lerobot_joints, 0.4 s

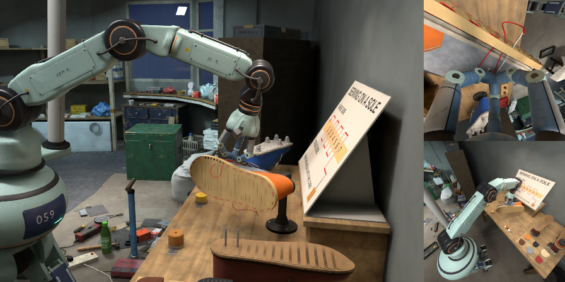R joints -21 49 55 9 84 -140, 523 253 203, -32 9 -94, -87 35 33, 0, tips 0 -6 133, 7 5 133, -5 3 134. Torso joints 278. Base. Camera 875 -725 505, -38 89 -23, 92 39 0
{"j1.pos": -20.6, "j2.pos": 49.1, "j3.pos": 55.0, "j4.pos": 8.9, "j5.pos": 84.3, "j6.pos": -139.5, "grip.pos": 0, "thumb_x.pos": 0.0, "thumb_y.pos": -5.9, "thumb_z.pos": 133.1, "index_x.pos": 7.2, "index_y.pos": 5.0, "index_z.pos": 133.3, "middle_x.pos": -5.1, "middle_y.pos": 2.9, "middle_z.pos": 133.7, "t1.pos": 278.4, "forward.pos": 0.0, "left.pos": 0.0, "turn_left.pos": 0.0}

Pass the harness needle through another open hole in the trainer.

{"j1.pos": -23.4, "j2.pos": 49.1, "j3.pos": 54.4, "j4.pos": 9.8, "j5.pos": 82.2, "j6.pos": -136.0, "grip.pos": 0, "thumb_x.pos": 0.0, "thumb_y.pos": -1.5, "thumb_z.pos": 130.2, "index_x.pos": 1.2, "index_y.pos": 1.0, "index_z.pos": 129.3, "middle_x.pos": 0.7, "middle_y.pos": -0.6, "middle_z.pos": 129.3, "t1.pos": 278.4, "forward.pos": -0.1, "left.pos": -0.2, "turn_left.pos": 0.0}
